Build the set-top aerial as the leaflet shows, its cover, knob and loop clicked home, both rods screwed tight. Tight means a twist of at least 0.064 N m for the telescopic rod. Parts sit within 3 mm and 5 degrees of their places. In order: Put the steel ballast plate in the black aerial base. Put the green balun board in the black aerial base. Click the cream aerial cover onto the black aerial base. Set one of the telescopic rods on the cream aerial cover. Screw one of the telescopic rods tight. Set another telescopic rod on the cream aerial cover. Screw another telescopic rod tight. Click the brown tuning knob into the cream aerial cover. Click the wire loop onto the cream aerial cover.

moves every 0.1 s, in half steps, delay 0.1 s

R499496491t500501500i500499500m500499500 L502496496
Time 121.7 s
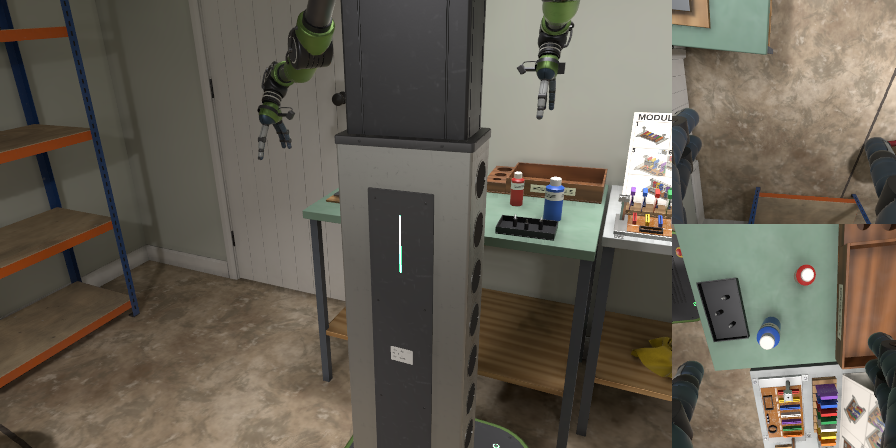C522 R647579640500600500547500588126t500425646i512574647m488574647e629492579 L442605671500600500453500412126t500575645i512426647m488426647e481524609

R502502496503496498500t500509500i500491500m500491500 L508500494
R506510505510488493500t500512500i500488500m500488500e491526491 L519504489
R516516516518472487500t500511500i500489500m500489500e483546483 L542512480504500502500
R525520524522452479500t500510499i500490499m500490499e475562476 L571518469508500504500
R539510524526432474500t500511500i500489500m500489500e474578467 L598522455516500506500
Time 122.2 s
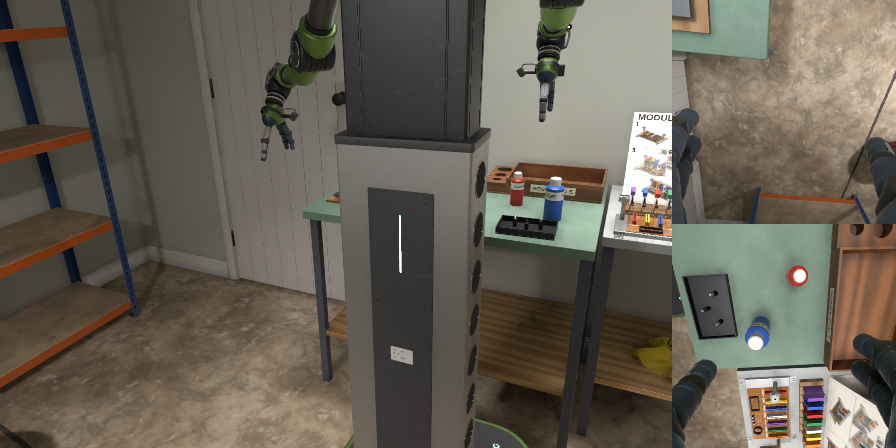C522 R649581643504600506539493592106t500437646i512561647m488561647e628496578 L446606670499600501453500412126t500575645i512426647m488426647e482526607

R550496516525416473500t500511500i500489500m500489500 L616522445523500508500
R558480498525408473500t500512500i500488500m500488500 L623516438529500509500
R554470476523406477500t500511500i500489500m500489500 L621510436532500507500
R553462453523406481500t500511500i500489500m500489500 L619502433535500505500
R550454433526404484500t500511500i500488500m500488500 L618496429537500503500
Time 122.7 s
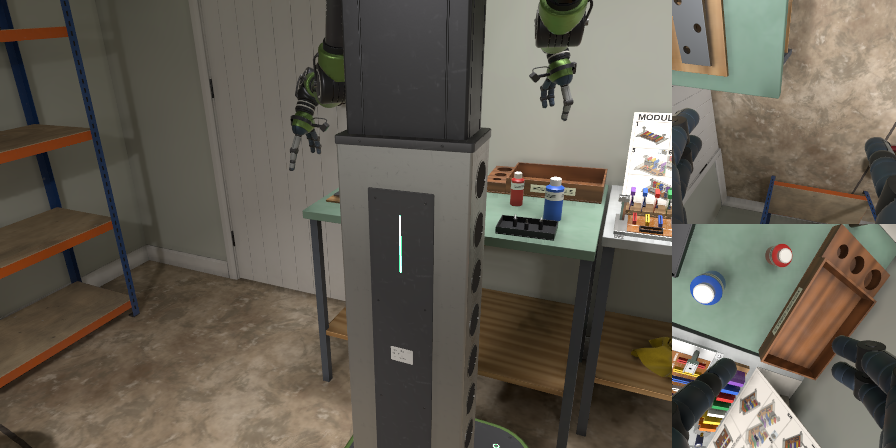C522 R659579645510595529477474594073t500454646i512544647m488544647e623516565 L469610659494598519453513413126t500575645i512426647m488426647e497543582

R552446414529402489500t500512500i500488500m500488500 L621490425539502500500
R555438398531400495500t500512500i500488500m500488500 L621482422537502496500
R556432389528404502500t500512500i500488500m500488500 L620478420533504491500
R558430388526410506500t500513500i500488500m500488500 L619472419530504486500
R560430391522416511500t500513500i500487500m500487500 L616470418525504483500
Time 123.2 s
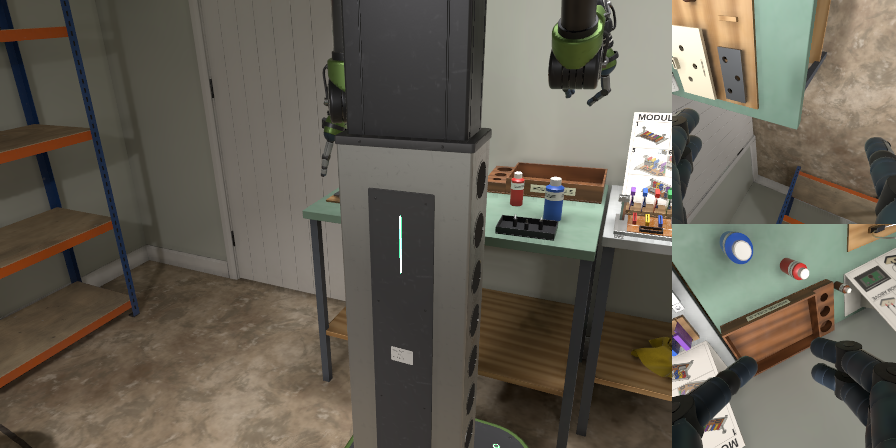C522 R669567627486587547423460550039t500472646i512527647m488527647e623536539 L494607644495590543452536420126t500575645i512426647m488426647e504550550

R560432391518424515500t500504499i500497499m500497499 L612466419516504481500
R559434390513430515500t500515494i500488496m500488496 L605464421508506480500
R554442386512438516500t500502499i500498499m500498499 L596462425501506480500
R548450385509446516500t500515495i500488497m500488497 L585462426497508478500
R538464390506456515500t500523488i500481492m500481492 L576460424502508474500
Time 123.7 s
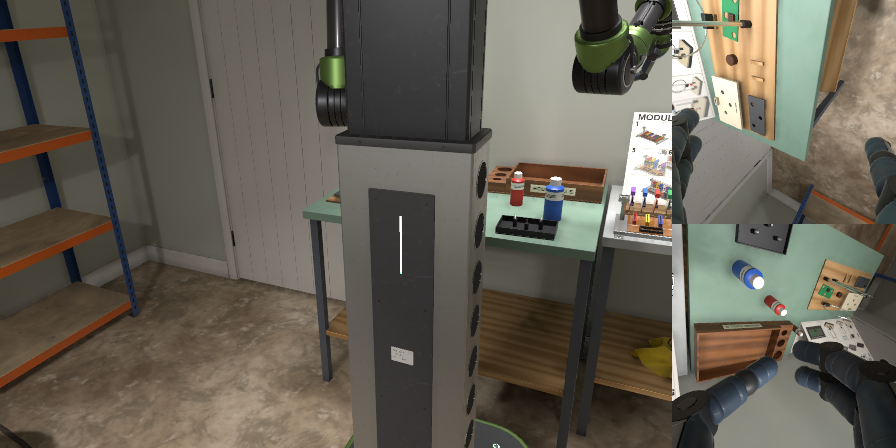C522 R681554604453578541415448502012t500486643i512515645m488515645e634538529 L517600627508586551455549425126t500575645i512426647m488426647e500547530

R527474403503468510500t500496503i500502502m500502502 L569456417514510468500
R516484425502480506500t500489506i500507504m500507504 L558448405533510460500
R507488448 L543438401546510455500
L524434409553506457500
L511436429549504465500
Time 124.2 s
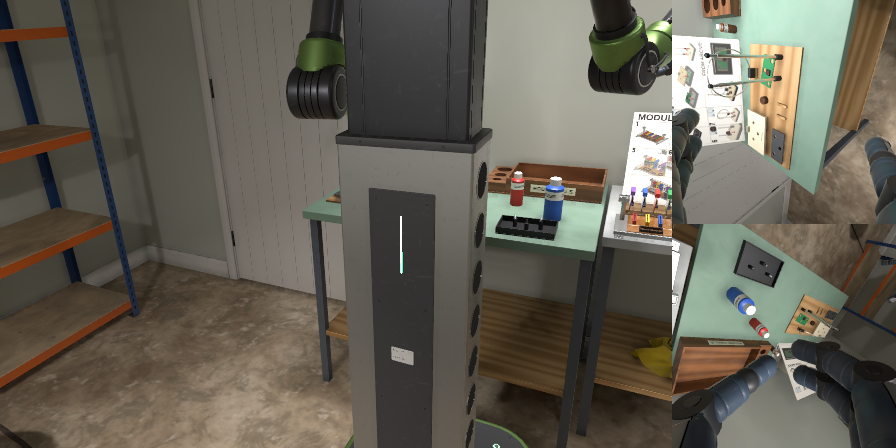C522 R686549587442574534419443485012t500485645i512515647m488515647e640537523 L531589609531571564465571438126t500575645i512426647m488426647e488539509

Rt500499500 L504448450537502476500
L502464472526502484500
L501482487
hold
hold
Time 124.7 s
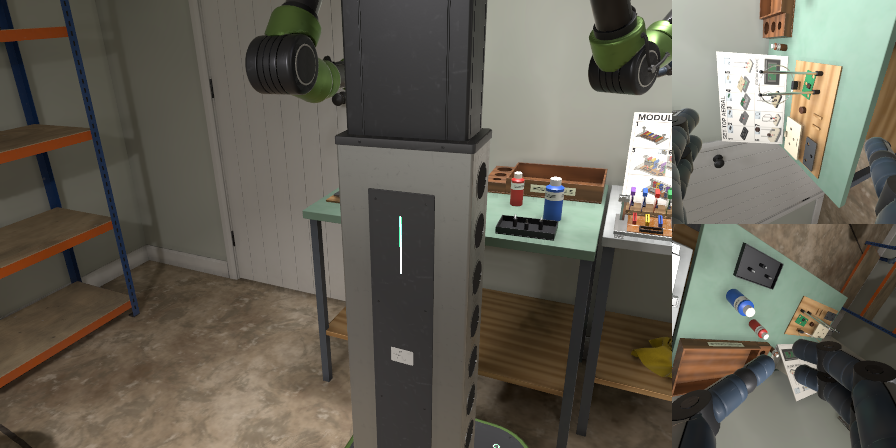C522 R685549587442574533419443485014t500484646i512515647m488515647e640537523 L532580601540550576476586456126t500575645i512426647m488426647e474524491

L498500497
R498498497
hold
hold
R496498498
L496498498
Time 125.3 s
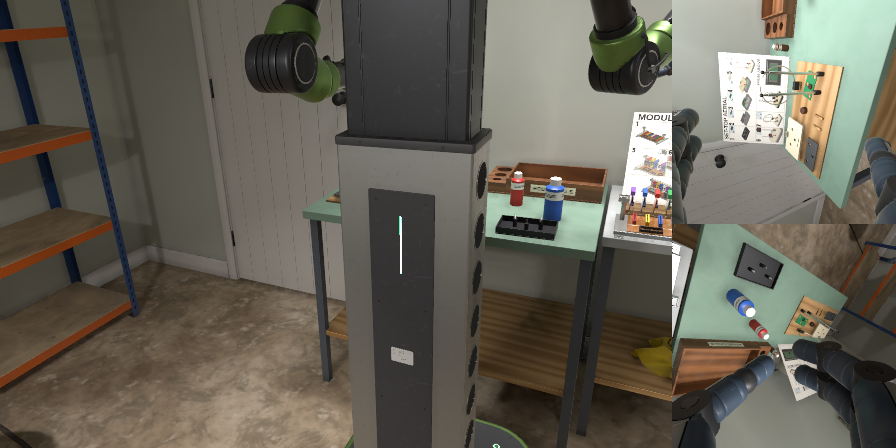C522 R686549587442574533419443485014t500484646i512515647m488515647e640537523 L532580601541550577476587456126t500575645i512426647m488426647e474523491

hold
R498496497
hold
R498498497
hold
hold
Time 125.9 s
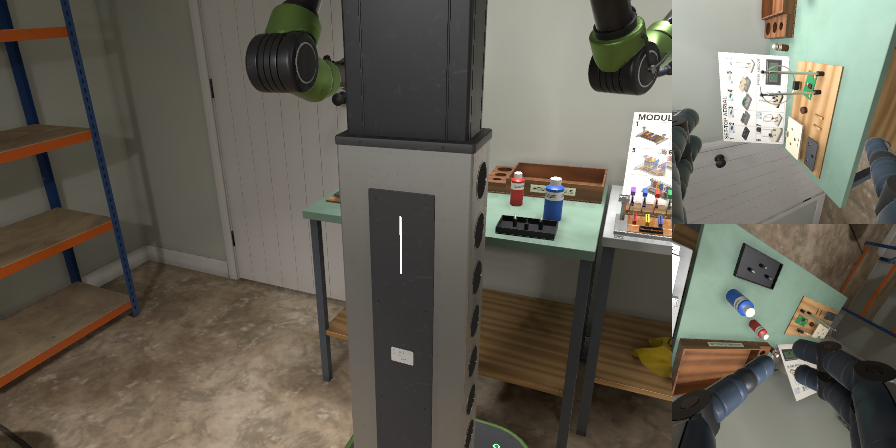C522 R685549587442574533419443485014t500484646i512515647m488515647e640537523 L532580601541550577476587456126t500575645i512426647m488426647e474523490

B501503502
B503510506
B505519511
L492502503499500498500 B507528517
B510536522
B512543526
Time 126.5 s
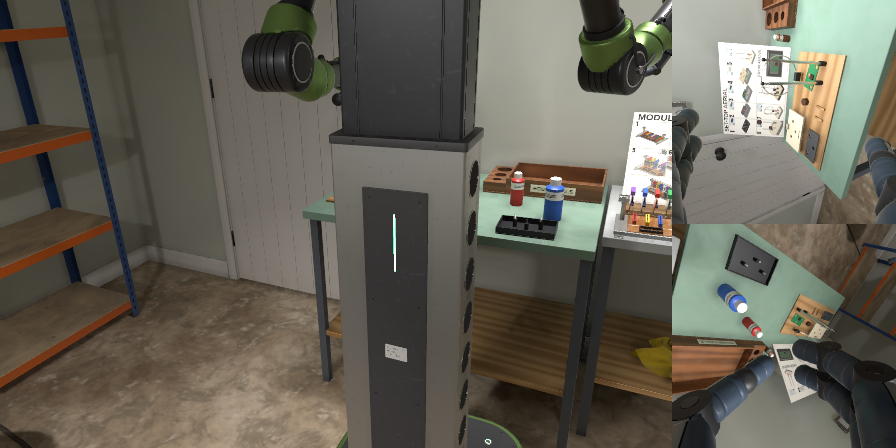C522 R678549595441574532420443482014t500484646i512515647m488515647e634538530 L525579605538550578477587456126t500575645i512426647m488426647e470523493

B513550530
B514556533
B515561536
B516565539
B516568541
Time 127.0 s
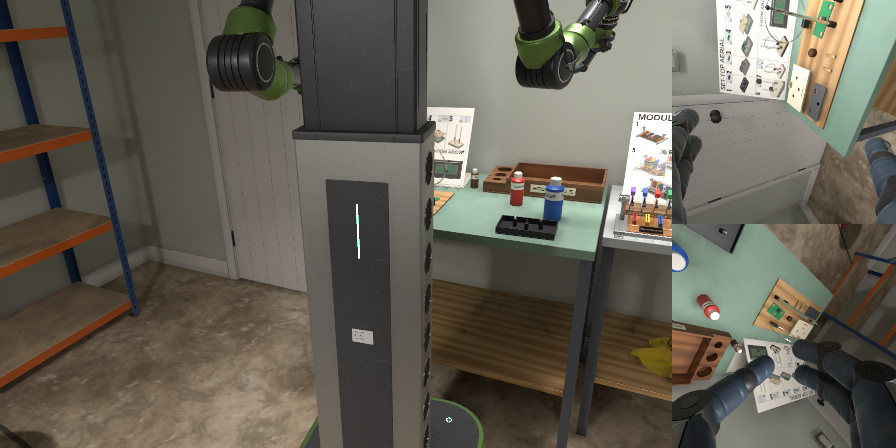C522 R646549628437574525422443474014t500484646i512515647m488515647e610537559 L492580621529550581483587453126t500575645i512426647m488426647e451523503

B517570542
B517570543
B517570543
B517568541
B517566539
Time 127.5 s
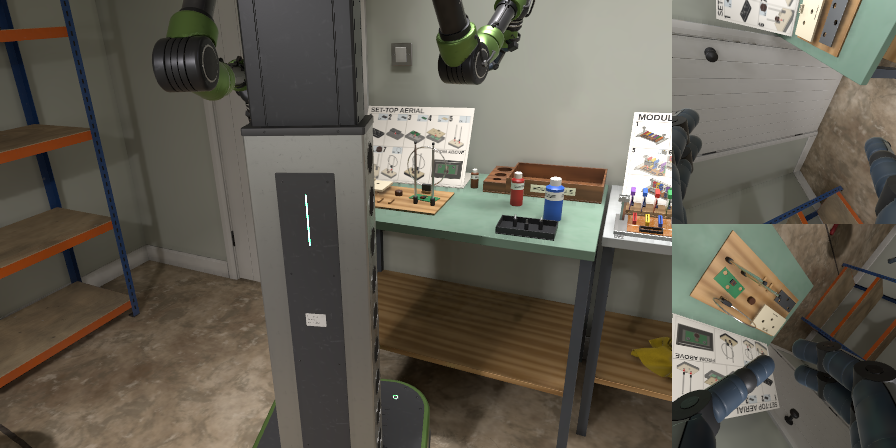C522 R596549667435574515427443462014t500484646i512515647m488515647e572537592 L445580636517550585490587451126t500575645i512426647m488426647e423523513

B516562537
B514557535
B513550531
B511544527
B510537522
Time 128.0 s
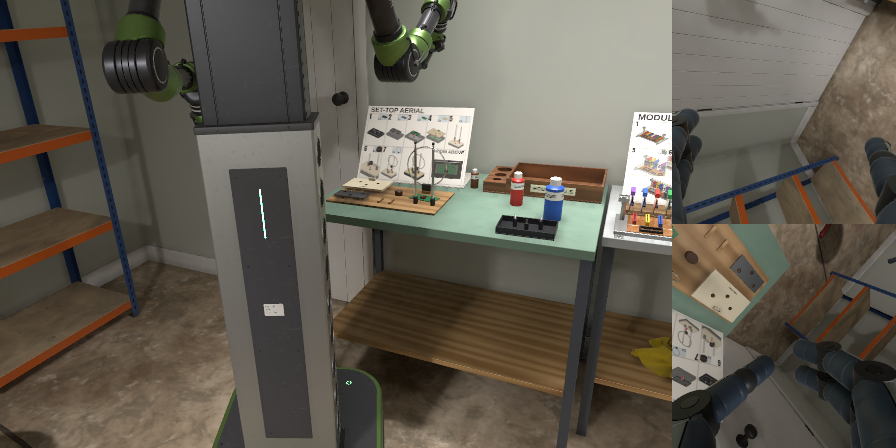C522 R549549694433574506433443453014t500484646i512515647m488515647e535538616 L403580643505550586497587450126t500575645i512426647m488426647e399523518

B508529518
B506521513
R506500498 B503512507
hold
hold
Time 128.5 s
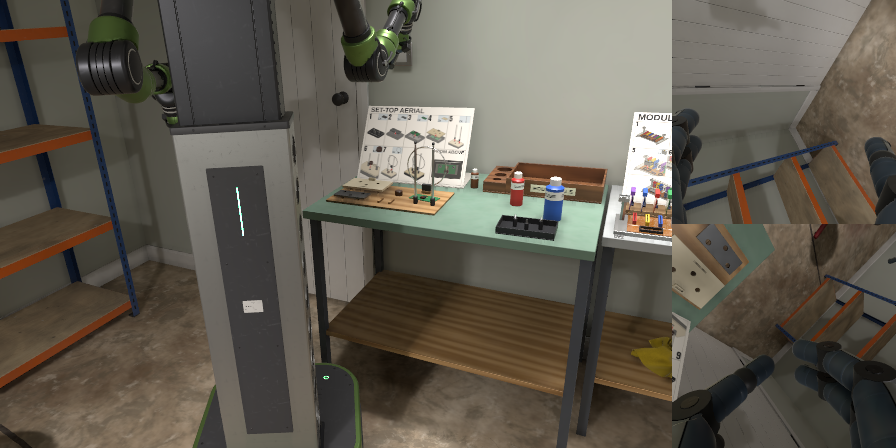C522 R527549703433574502435443449014t500484646i512515647m488515647e518537625 L385580644500550587500587450126t500575645i512426647m488426647e387523519

hold
hold
hold
hold
hold
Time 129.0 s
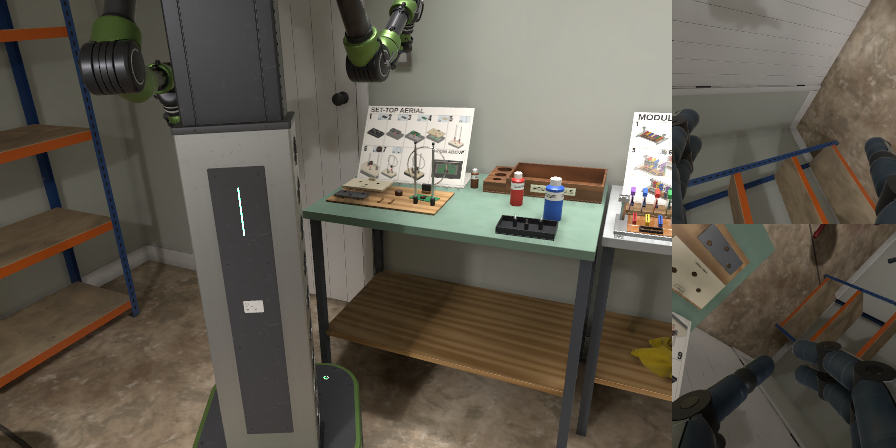C522 R529549703433574502436443449014t500484646i512515647m488515647e518537625 L386580644500550587500587450126t500575645i512426647m488426647e387523519

hold
hold
hold
R500500497 L500500497
R499508498e500510500 L499510498e500510500
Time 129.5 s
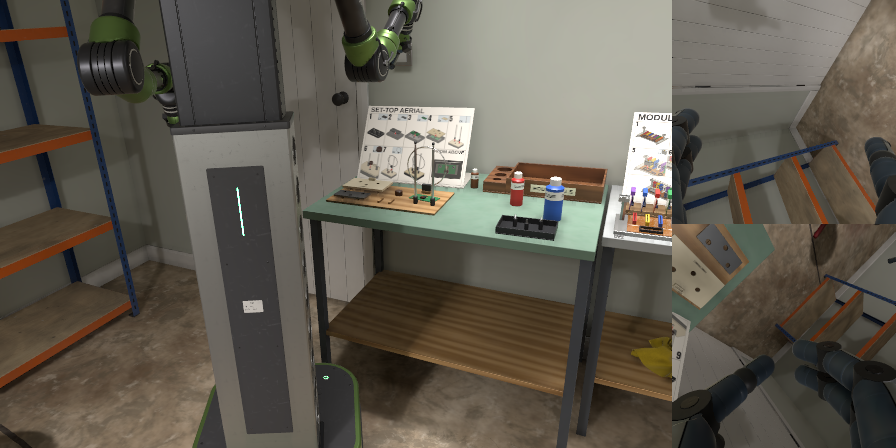C522 R528549703433574502436443449014t500484646i512515647m488515647e518537625 L386580644500550587500587450126t500575645i512426647m488426647e387523519

R496520498e500522500 L499522498e500522500
R498536497e500538500 L499538498e500538500
R498550497e499548498 L499550498e500548500
R499560498e498554497 L499562498e501554502
R499562498e498556497 L499562498e501554502
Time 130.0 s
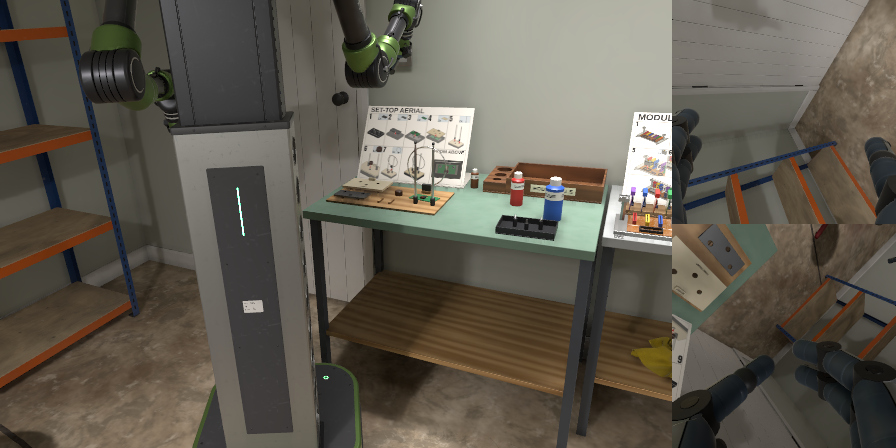C522 R528554703433574502436443449014t500484646i512515647m488515647e518542625 L386585644500550587500587450126t500575645i512426647m488426647e387528519

R499558498e499554498 L499558498e501554502
R499554498e499554498 L498554497e500552500
R499548498e500552500 L498550497e500552500
R498548497e500552500 L498550497e500552500
R499550496e500552500 L499550498e500552500
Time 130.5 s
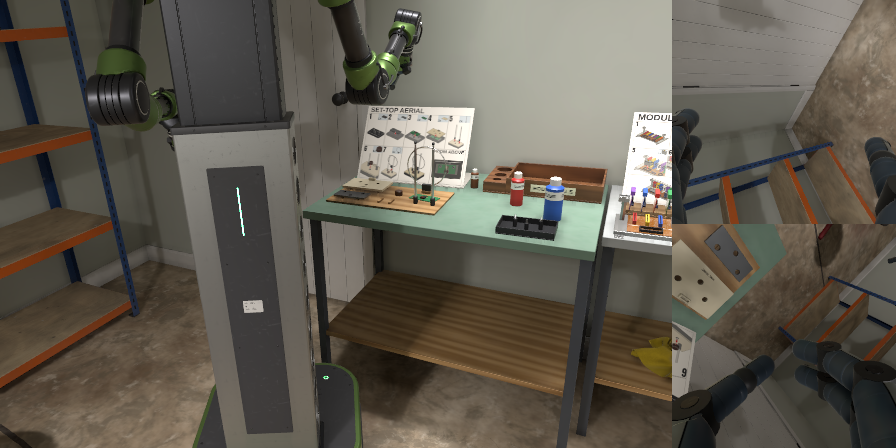C522 R528567703433574502436443449014t500484646i512515647m488515647e518554625 L386598644500550587500587450126t500575645i512426647m488426647e387539519

R500550497e500552500 L499552498e500552500
R500550497e500552500 L499552498e500552500
R499548498e501552502 L499550498e500552500
R499550498e500554500 L499552498e500554500
R499550498e500554500 L499550498e500554500
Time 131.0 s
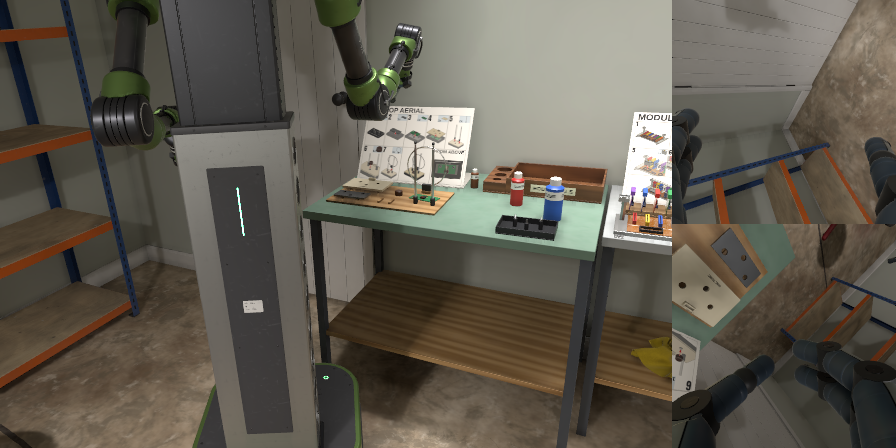C522 R528578703433574502436443449014t500484646i512515647m488515647e518565625 L386609644500550587500587450126t500575645i512426647m488426647e387550519

R499550498e500554500 L499550498e500554500
R498544497e502552503 L499544498e499552498
R498532497e502544503 L499534498e499544498
hold
hold
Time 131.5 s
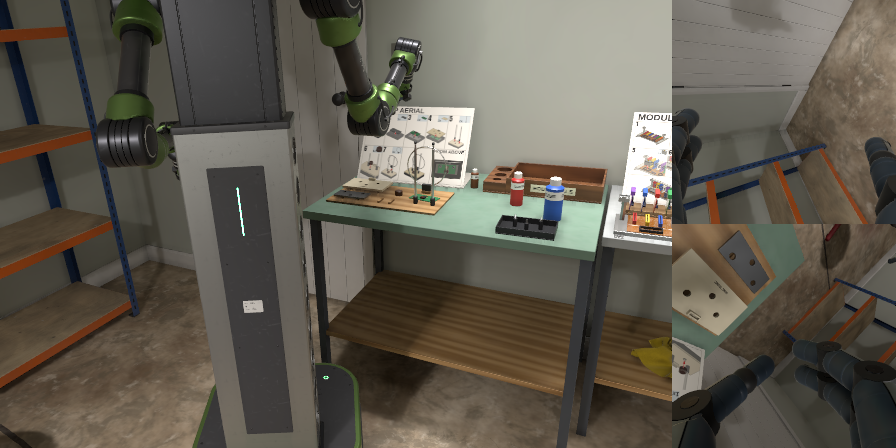C522 R528588703433574502436443449014t500484646i512515647m488515647e518576625 L386618644500550587500587450126t500575645i512426647m488426647e387561519

R499500498
hold
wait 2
R510504493
R524512485
R551524471
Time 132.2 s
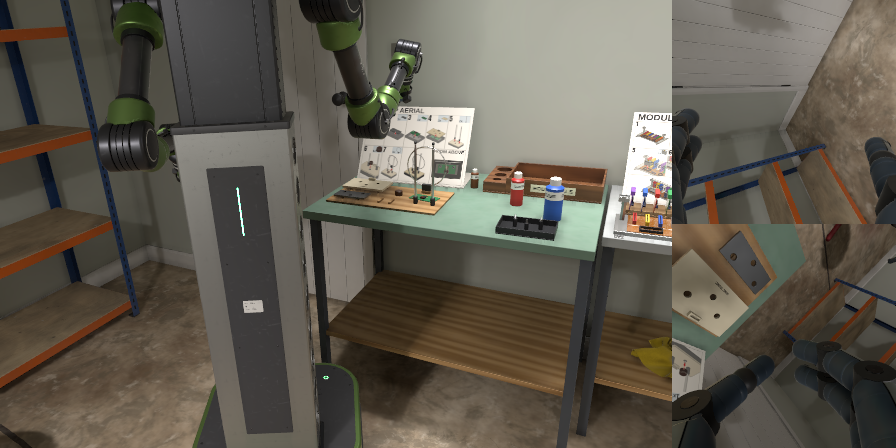C522 R528589703433574502436443449014t500484646i512515647m488515647e518577625 L385619644500550587500587450126t500575645i512426647m488426647e387562519

R576536459 L500500497
R600544447
R612546440
R617548437500504500500
R620548437500508500500
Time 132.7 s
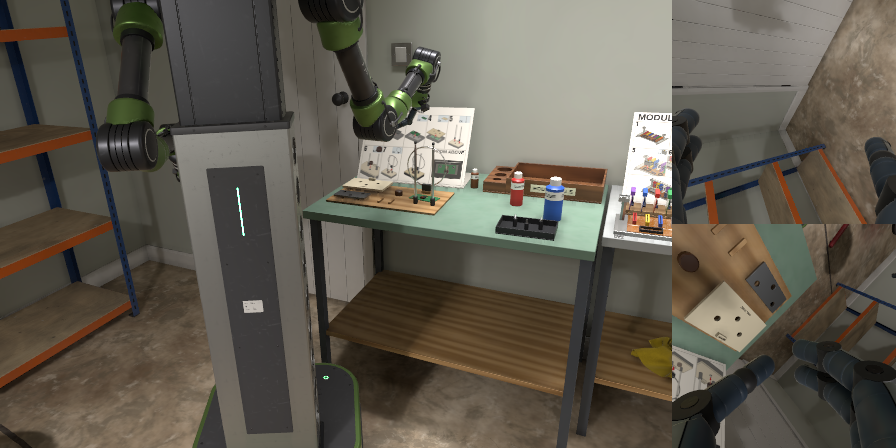C522 R544596695433574502436443449014t500484646i512515647m488515647e523578620 L386619644500550587500587450126t500575645i512426647m488426647e387562519

R619552440499516498500
R619556440500524497500
R614568444500534497500
R604582446500542497500
R585600450499548498500
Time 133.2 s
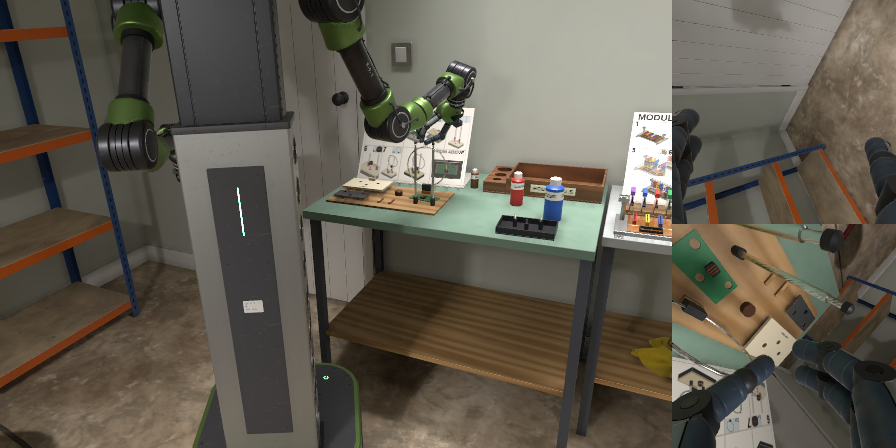C522 R569608683433574511430443457014t500484646i512515647m488515647e531577614 L386619644500550587500587450126t500575645i512426647m488426647e387562519

R563616453499550498500
R538620461500544497500
R519616467500536497500
R505590477500524497500
R500564483499516498500
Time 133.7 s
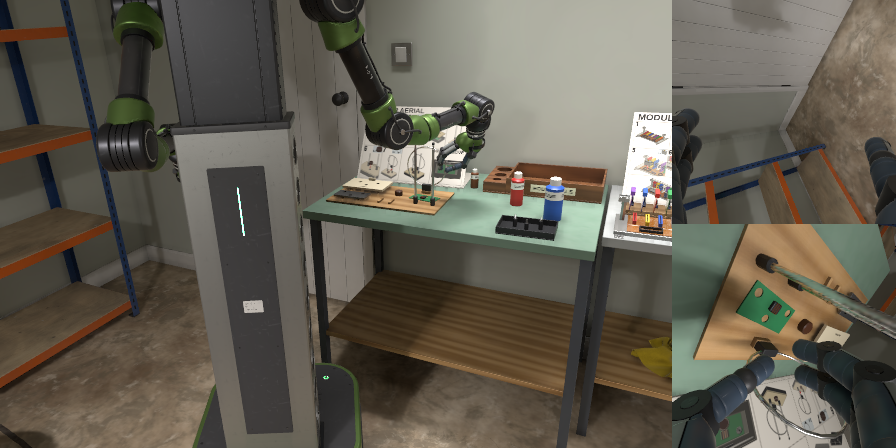C522 R583630674440574531420443481014t500484646i512515647m488515647e530580606 L386619644500550587500587450126t500575645i512426647m488426647e387562519

R499534491
hold
hold
hold
hold
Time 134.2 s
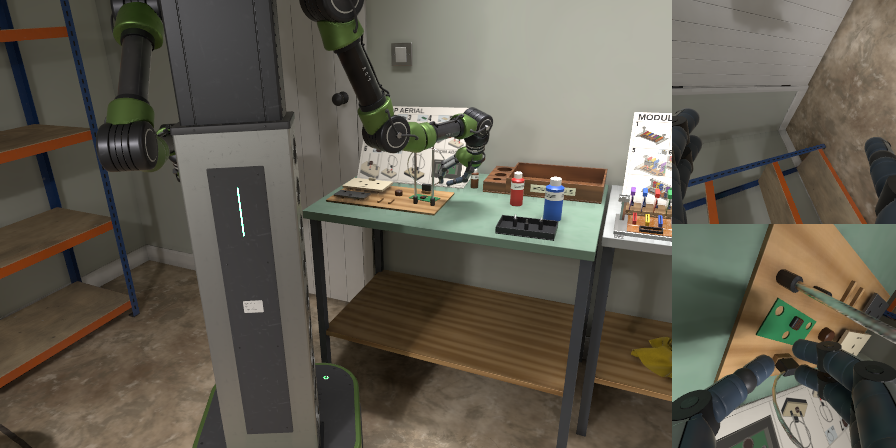C522 R583639672443574534419443487014t500484646i512515647m488515647e528581605 L386619644500550587500587450126t500575645i512426647m488426647e387562519

hold
hold
R498498501
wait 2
R491504504
R480512509
R466522514502500499500
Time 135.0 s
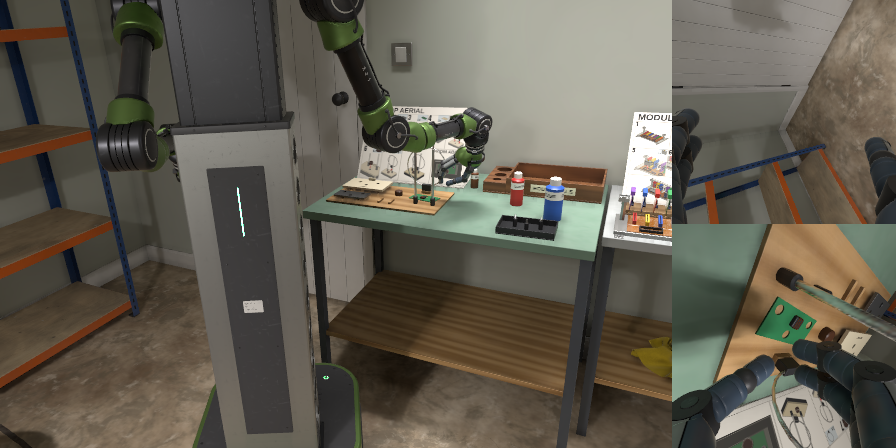C522 R582640673443574534419443487014t500484646i512515647m488515647e528581605 L386619644500550587500587450126t500575645i512426647m488426647e387562519

R459528519
R455532522503498500500
R453534521
R459532519
R466530514
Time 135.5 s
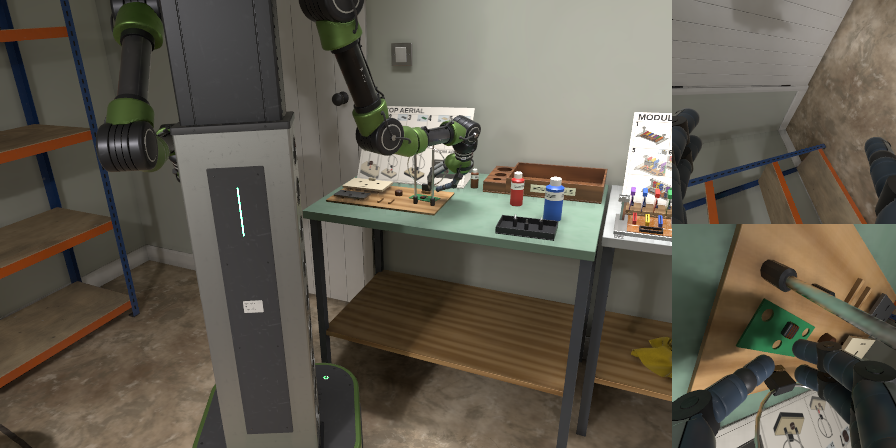C522 R574646677442574535419443486014t500484646i512515647m488515647e524583604 L386619644500550587500587450126t500575645i512426647m488426647e387562519

R478524511
R486520505
R494516502
R497514500
hold
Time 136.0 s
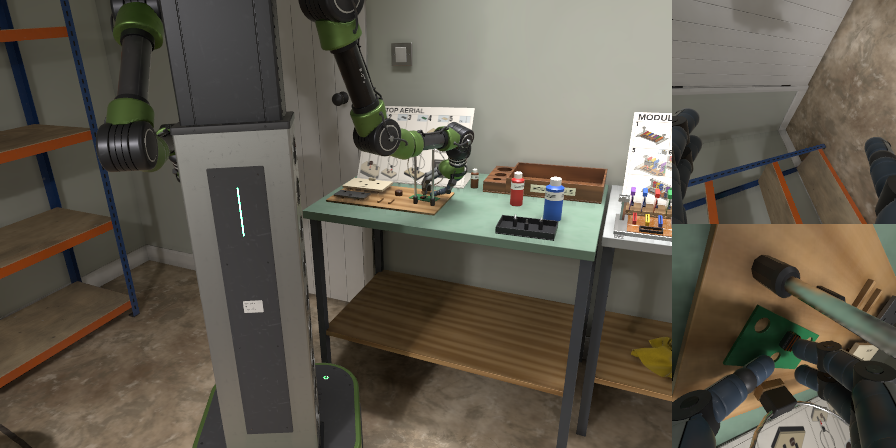C522 R570651679442574535419443486014t500484645i512515647m488515647e522583605 L386619644500550587500587450126t500575645i512426647m488426647e387562519

hold
Rt500497501
Rt500496501
hold
Rt500495502
R502502496t500494502
R511502492t500493502
R523502484
R532502480
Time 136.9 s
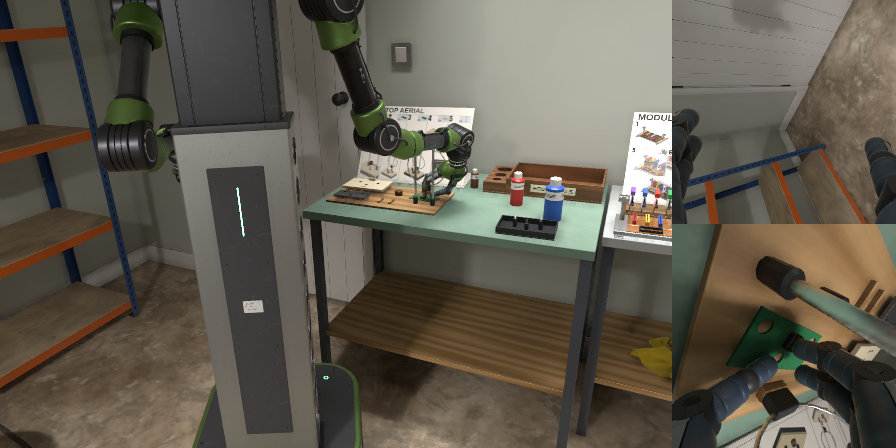C522 R571651679442574535419443486012t500486644i512515647m488515647e522583605 L386619644500550587500587450126t500575645i512426647m488426647e387562519

R537502479t500492503
R538502478
R535502480t500491503
R531502481
R529504482t500492502
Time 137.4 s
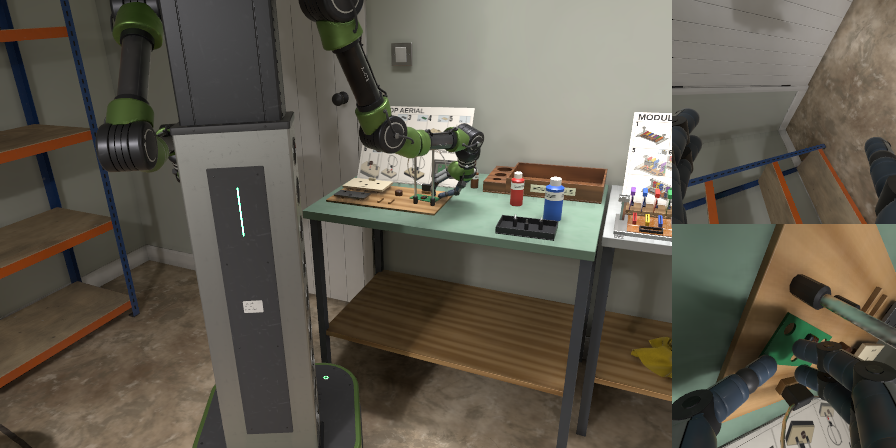C522 R578651675442574535419443486013t500485645i512515647m488515647e527581605 L386619644500550587500587450126t500575645i512426647m488426647e387562519

R527504483t500495501
R527506483
R527506483
R527506483
R526504484t500497501
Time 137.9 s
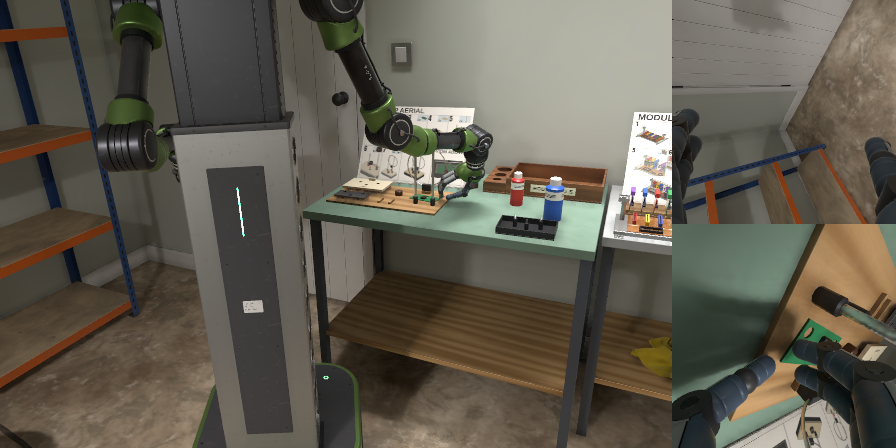C522 R584652672442574535419443486015t500483646i512515647m488515647e531580606 L386619644500550587500587450126t500575645i512426647m488426647e387562519

R528500485t500503499
R530500484
R533500481t500503499
R535500480
R537500479
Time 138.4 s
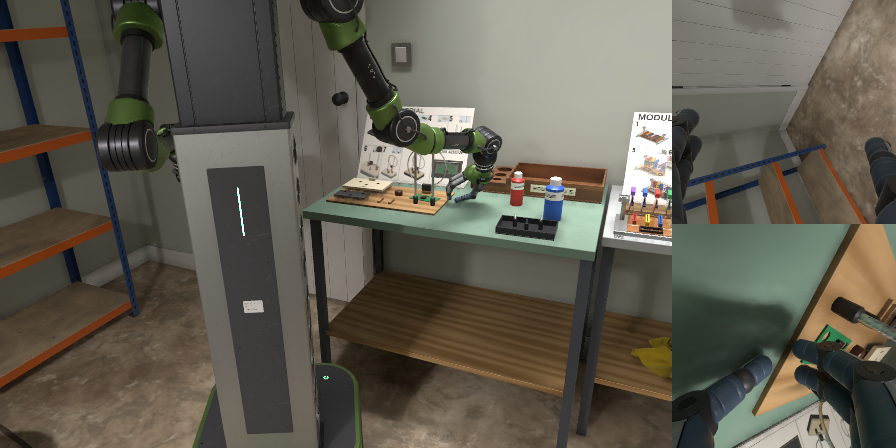C522 R590653668442574535419443486016t500482646i512515647m488515647e535577606 L386619644500550587500587450126t500575645i512426647m488426647e387562519

R535500480
R535500480
R535500480
R535500480
R531500481
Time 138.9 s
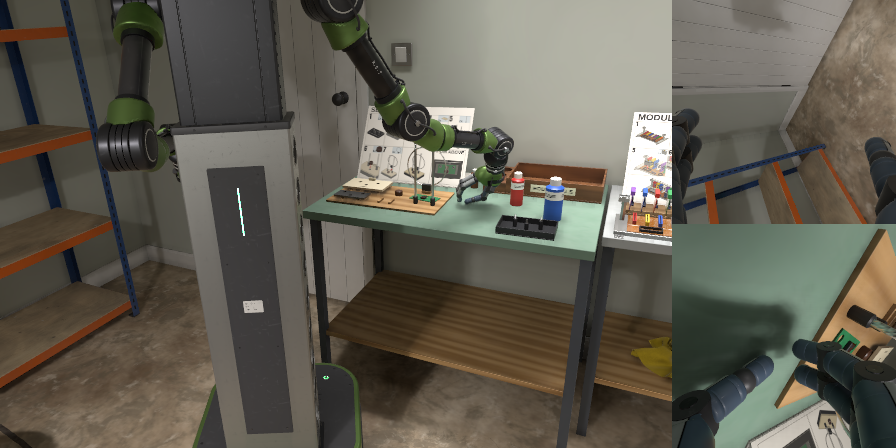C522 R598653664442574535419443486015t500483645i512515647m488515647e542574607 L386619644500550587500587450126t500575645i512426647m488426647e387562519

R524492485
R511480492
R505464497
R499446498
R499440498
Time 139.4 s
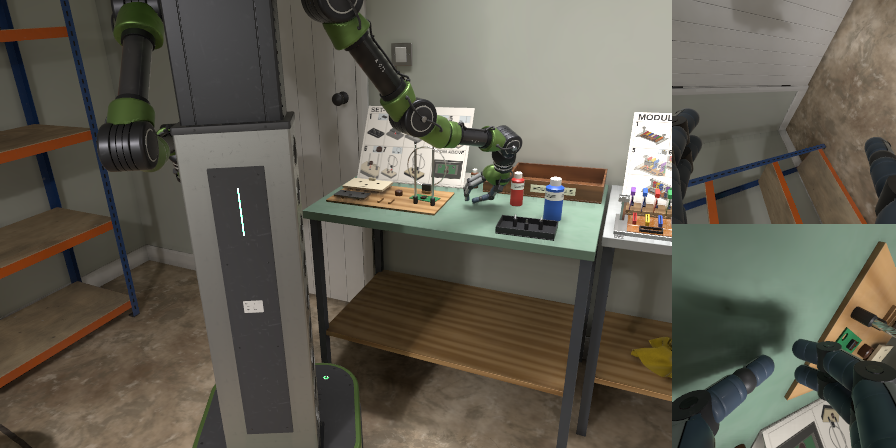C522 R602651662442574535419443486014t500484645i512515647m488515647e546572606 L386619644500550587500587450126t500575645i512426647m488426647e387562519

R497444500
R499460498500500500500
R499476498
hold
R497496500
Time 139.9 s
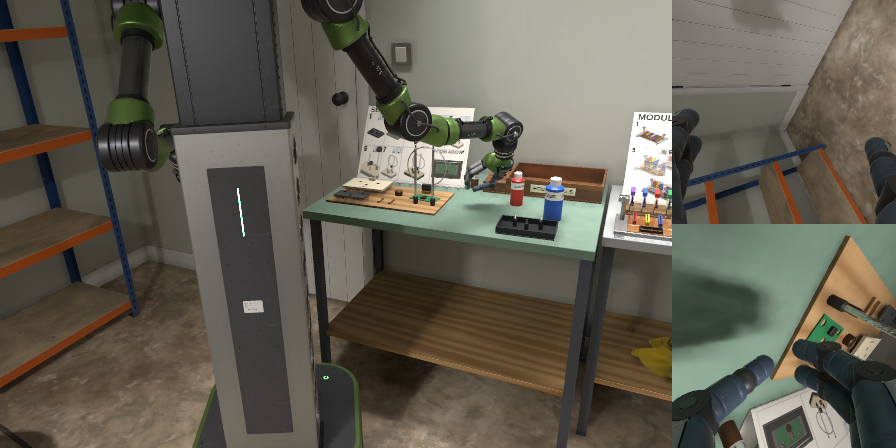C522 R602641662443574535419444486014t500484645i512515647m488515647e543574605 L386619644500550587500587450126t500575645i512426647m488426647e387562519

hold
hold
R487496492t500492500i500508500m500508500
R471494484t500483500i500517500m500517500
R443490467t500476500i500524500m500524500
R416484454t500473500i500527500m500527500
